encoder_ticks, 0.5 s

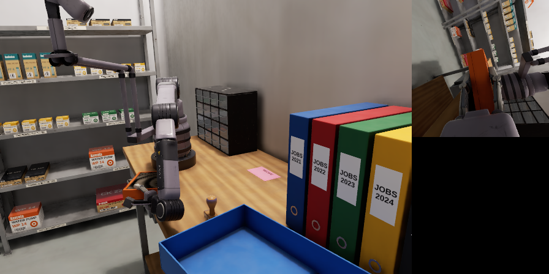R joints 63 93 54 -35 110 -103, 70 -376 44, -86 50 -13, -7 14 99, 33. Camera 587 -1050 455, -36 89 -27, 93 36 -5
2766,3109,2667,1648,3295,876,33

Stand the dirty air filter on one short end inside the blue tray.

2766,3105,2673,1649,3292,880,0
